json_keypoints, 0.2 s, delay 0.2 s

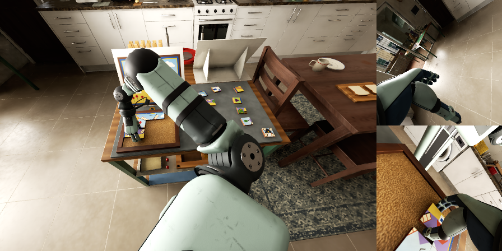R 487 -171 40, 9 -9 -99, -67 73 -12, 49, tips 13 7 105, 20 69 105, 6 69 105, -9 36 47. L 453 379 261, 0 0 -100, -99 -15 0, 81, tips 13 10 103, 18 -89 104, 3 -89 105, -11 -90 102. Base. Head -53 55. Camera 97 -57 576, 34 -46 -82, -80 -60 0
{"right": {"points": [476.2, -160.1, 159.5, 509.8, -195.8, 44.7, 463.4, -145.3, 36.2], "thumb": [13.5, 7.2, 104.7], "index": [20.3, 69.0, 105.3], "middle": [5.7, 68.9, 105.4], "ring": [-8.7, 35.8, 47.3]}, "left": {"points": [453.2, 378.8, 380.8, 403.5, 371.7, 260.7, 503.0, 387.0, 260.9], "thumb": [12.6, 10.3, 103.3], "index": [17.7, -89.0, 104.3], "middle": [3.4, -89.5, 105.3], "ring": [-10.5, -90.1, 102.1]}, "base": [0.0, 0.0, 0.000], "head": [-0.930, 0.960]}

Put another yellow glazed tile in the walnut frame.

{"right": {"points": [484.8, -169.2, 160.4, 525.1, -212.9, 49.2, 474.0, -157.0, 35.4], "thumb": [13.5, 3.8, 104.7], "index": [20.3, 72.5, 105.3], "middle": [5.7, 72.4, 105.4], "ring": [-8.6, 35.4, 48.1]}, "left": {"points": [453.3, 378.7, 380.8, 403.7, 371.6, 260.7, 503.1, 386.9, 260.9]}, "base": [-0.1, 0.0, 0.000], "head": [-0.927, 0.960]}
